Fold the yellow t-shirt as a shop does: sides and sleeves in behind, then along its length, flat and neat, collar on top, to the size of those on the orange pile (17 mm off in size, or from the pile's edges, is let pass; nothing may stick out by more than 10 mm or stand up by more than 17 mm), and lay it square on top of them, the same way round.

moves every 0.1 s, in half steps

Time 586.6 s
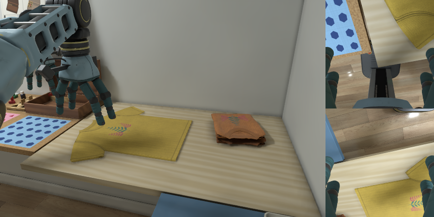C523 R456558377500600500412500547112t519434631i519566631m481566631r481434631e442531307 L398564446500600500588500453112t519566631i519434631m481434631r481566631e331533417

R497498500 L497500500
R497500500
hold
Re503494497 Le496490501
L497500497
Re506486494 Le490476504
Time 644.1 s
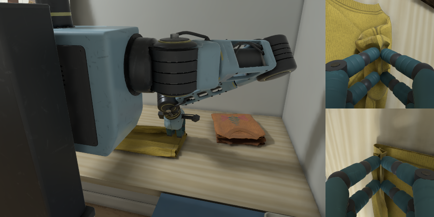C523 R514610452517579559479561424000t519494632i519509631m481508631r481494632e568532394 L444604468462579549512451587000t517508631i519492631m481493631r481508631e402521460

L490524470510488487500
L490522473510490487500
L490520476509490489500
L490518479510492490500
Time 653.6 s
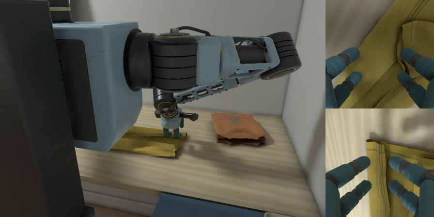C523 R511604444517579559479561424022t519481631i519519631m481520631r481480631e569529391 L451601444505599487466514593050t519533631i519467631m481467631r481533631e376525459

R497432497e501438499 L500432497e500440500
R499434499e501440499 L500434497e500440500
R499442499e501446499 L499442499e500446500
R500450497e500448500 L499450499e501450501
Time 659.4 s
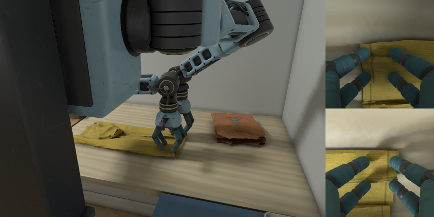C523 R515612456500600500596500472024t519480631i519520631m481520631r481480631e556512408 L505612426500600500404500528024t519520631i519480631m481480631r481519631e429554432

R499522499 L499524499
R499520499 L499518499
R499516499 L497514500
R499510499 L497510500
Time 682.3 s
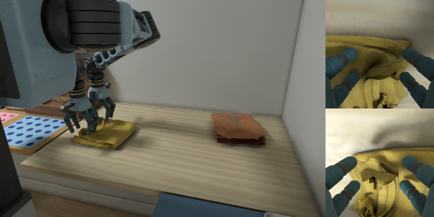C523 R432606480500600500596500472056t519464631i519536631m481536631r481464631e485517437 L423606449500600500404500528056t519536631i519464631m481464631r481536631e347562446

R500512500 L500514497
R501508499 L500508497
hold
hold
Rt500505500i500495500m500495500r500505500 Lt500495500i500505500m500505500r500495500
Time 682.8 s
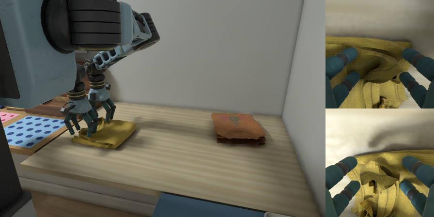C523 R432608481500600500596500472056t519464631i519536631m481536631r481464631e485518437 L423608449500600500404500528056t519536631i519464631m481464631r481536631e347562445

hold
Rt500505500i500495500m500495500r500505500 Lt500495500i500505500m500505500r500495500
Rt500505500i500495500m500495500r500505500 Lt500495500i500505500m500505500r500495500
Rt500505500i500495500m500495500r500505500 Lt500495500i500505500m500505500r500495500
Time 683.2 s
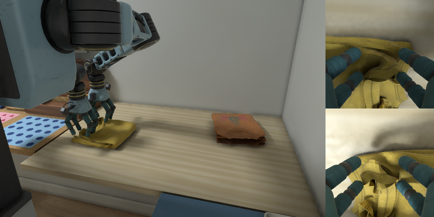C523 R432608481500600500596500472045t519470631i519531631m481531631r481470631e485518437 L423608449500600500404500528044t519530631i519469631m481469631r481531631e347562445

Rt500505500i500495500m500495500r500505500 Lt500495500i500505500m500505500r500495500
Rt500505500i500495500m500495500r500505500 Lt500495500i500505500m500506500r500495500
Rt500505500i500495500m500495500r500505500 Lt500496500i500505500m500506500r500495500
Rt500505500i500495500m500495500r500505500 Lt500496500i500505500m500506500r500495500
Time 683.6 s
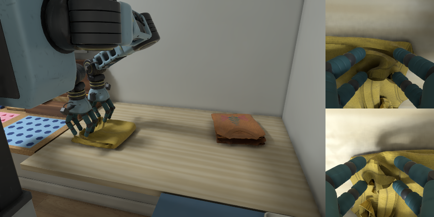C523 R432608481500600500596500472032t519476631i519525631m481525631r481475631e485518437 L423608449500600500404500528032t519524631i519475631m481476631r481525631e347562445

Rt500505500i500495500m500495500r500505500 Lt500496500i500505500m500506500r500495500
Rt500505500i500495500m500496500r500505500 Lt500496500i500505500m500506500r500495500
Rt500505500i500495500m500496500r500505500 Lt500496500i500505500m500506500r500495500
Rt500505500i500495500m500496500r500505500 Lt500496500i500505500m500506500r500495500
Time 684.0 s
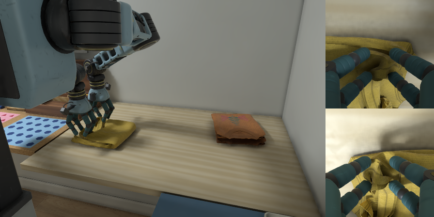C523 R432608481500600500596500472022t519482631i519520631m481520631r481480631e485518437 L423608449500600500404500528023t519519631i519480631m481482631r481520631e347562445

Rt500505500i500495500m500496500r500504500 Lt500496500i500505500m500506500r500495500
Rt500505500i500495500m500496500r500504500 Lt500496500i500505500m500506500r500495500
Rt500505500i500495500m500496500r500504500 Lt500496500i500505500m500506500r500495500
Rt500505500i500495500m500496500r500504500 Lt500496500i500505500m500506500r500495500
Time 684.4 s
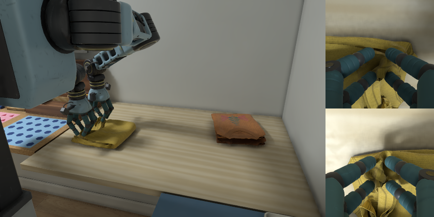C523 R432608481500600500596500472009t519489631i519514631m481515631r481486631e485518437 L423608449500600500404500528011t519514631i519487631m481489631r481514631e347562445

Rt500505500i500495500m500496500r500504500 Lt500496500i500505500m500506499r500495500
Rt500505500i500495500m500496500r500504500 Lt500496500i500505500m500506499r500495500
Rt500505500i500495500m500496500r500505500 Lt500496500i500505500m500506500r500495500
Rt500505500i500495500m500496500r500505500 Lt500496500i500505500r500494500
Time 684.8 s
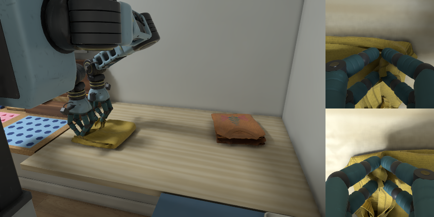C523 R432608481500600500596500472000t519494631i519509631m481511631r481490631e485518437 L423608449500600500404500528002t519510631i519492631m481493632r481510632e347562445

Rt500505499i500494499m500501500r500505500 Lt500496500i500505500m500507499r500493499
Rt500505499i500493499r500505500 Lt500495500i500505500r500492499
Ri500492499r500506500 Lt500495500i500506499m500505498r500496498
Rr500506500 Lt500494500i500506499
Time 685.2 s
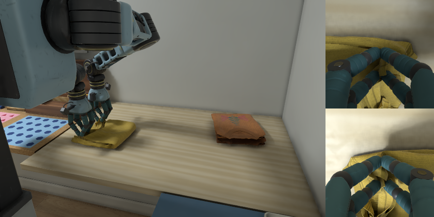C523 R432608481500600500596500472000t519496632i519508633m481513631r481495632e485518437 L423608449500600500404500528000t519506632i519494633m481493634r481510633e347562445

Rt500509496i500487494m500490497r500509496 Lt500495497i500509496m500512495r500489495
Rt500521488i500470481m500472485r500525483 Lt500485492i500524487m500526486r500473487
Rt500530479i500458465m500459471r500537468 Lt500476484i500537472m500538472r500460473
Rt500532476i500456460m500457466r500540463 Lt500470478i500544461m500546459r500453461
hold
hold
Rt500530478 Li500544461
Lt500472480
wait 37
R499498501 L497498494
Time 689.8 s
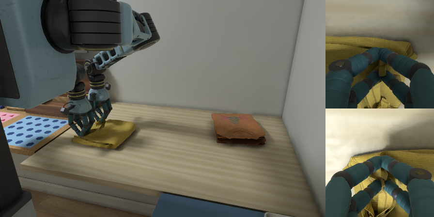C523 R432608481500600500596500472000t519498631i519506633m481512631r481497631e485518437 L423608449500600500404500528000t519504630i519495633m481494633r481509633e347562445

R496496504 L493496493
R493492510 L489494489
R491490514 L486492489
R489490514 L482492490
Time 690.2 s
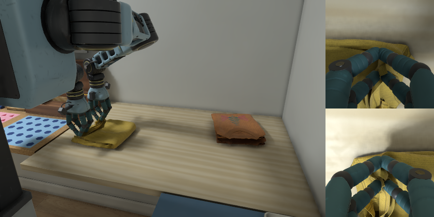C523 R431607482500600500596500472000t519498631i519506633m481512631r481497631e483518437 L421607448500600500404500528000t519504630i519495633m481494633r481509633e346562445

R486492514 L479492490
R480494511500500497500 L476494496
R477496511 L475496500499500499500
R474498508500500494500 L475498503499500496500
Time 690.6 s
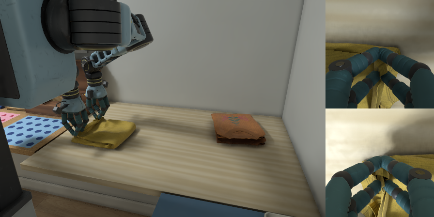C523 R428606485501600499596499472000t519498631i519506633m481512631r481497631e479519438 L418606448501600500404501528000t519504630i519495633m481494633r481509633e342562445

R476500507500500494500 L475500503
R476500504 L476502504499500496500
R479500501499500496500 L479502504499500496500
R482500501 L483502505
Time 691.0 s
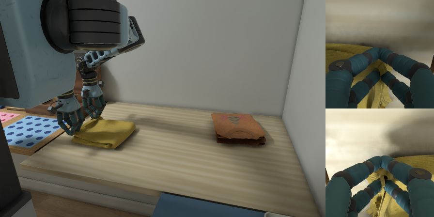C523 R424607486504600499596496472000t519498631i519506633m481512631r481497631e473521438 L413607449504600499404504528000t519504630i519495633m481494633r481509633e336560444

R487502501500500497500 L486500503
R493500501 L492500500499500499500
hold
hold
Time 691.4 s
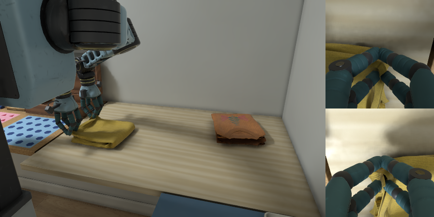C523 R422607487505600499596495472000t519498631i519506633m481512631r481497631e470521438 L411607449505600498404505528000t519504630i519495633m481494633r481509633e333560443

hold
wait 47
R497500497 L497500500
R493500499 L493500499
R487502501 L489502500501500501500
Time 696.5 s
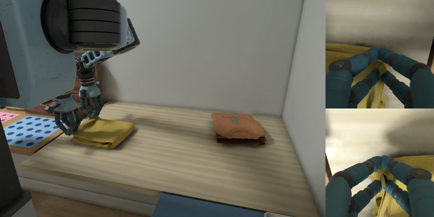C523 R422607487505600499596495472000t519498631i519506633m481512631r481497631e469521438 L411607449505600498404505528000t519504630i519495633m481494633r481509633e333559443

R483502503501500501500 L483502500
R482502504 L479502501
R479502504501500504500 L477502503500500503500
R476502504 L476504504501500504500
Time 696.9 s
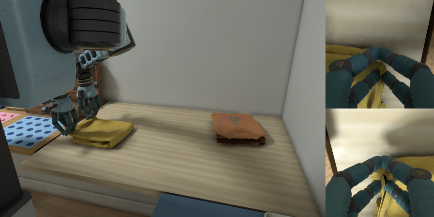C523 R419608488504600499596496472000t519498631i519506633m481512631r481497631e466523438 L407607450504600499404504528000t519504630i519495633m481494633r481509633e330558442

R476504504501500504500 L476506504501500504500
R477506503501500504500 L477506505501500504500
R482506504503500506500 L480506503501500504500
R486504503 L486504503501500504500
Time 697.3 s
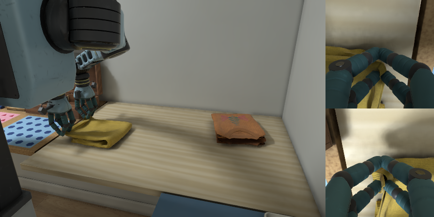C523 R414609489502600499596498472000t519498631i519506633m481512631r481497631e462525437 L403608451502600499404502528000t519504630i519495633m481494633r481509633e327557442

R490502501 L489504500501500504500
hold
hold
hold
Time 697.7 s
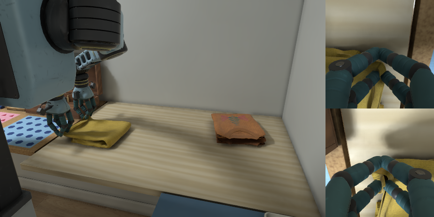C523 R413609490501600500596499472000t519498631i519506633m481512631r481497631e460525436 L402609451500600500404500528000t519504630i519495633m481494633r481509633e326557442

hold
L501498499
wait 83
R497500494500500503500 L500502497501500501500
R494502494501500504500 L499504499501500504500
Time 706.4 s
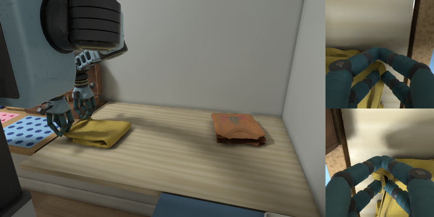C523 R412609490500600500596500472000t519498631i519506633m481512631r481497631e460525436 L402609452500600500404500528000t519504630i519495633m481494633r481509633e326557442

R492506494501500507500 L496506499503500506500
R492506497503500506500 L494506500501500507500
R492508500503500506500 L493506501
R492506500503500506500 L493506501503500506500
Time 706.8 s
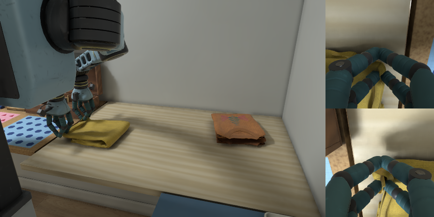C523 R411610489497600501596503472000t519498631i519506633m481512631r481497631e461526436 L401610452497600501404497528000t519504630i519495633m481494633r481509633e327557442

R494506500 L494506500
Ri500457461m500458467r500539464 L496504499i500543461m500545460r500455463
R500502497t500521486i500466474m500466478r500530476 Lt500481487i500534474m500536473r500463474
Rt500501496i500489491m500486493r500507493 Lt500498497i500510492m500511491r500486491
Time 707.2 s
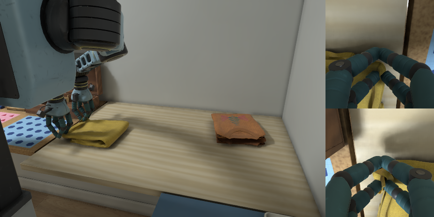C523 R410611490495600502596505472000t519497631i519507633m481512631r481496631e460527436 L400611452495600502404495528000t519504630i519495632m481494633r481509633e327557442

Rt500487499i500508497m500503499r500489499 Lt500512500i500491498m500492497r500506498
Rt500487500i500511499m500506500r500487500 Lt500512501i500488499m500489498r500509498
Ri500510501m500508501r500487501 Lm500488499r500510499
Rt500495501m500505501r500493501 Lm500493500r500506500
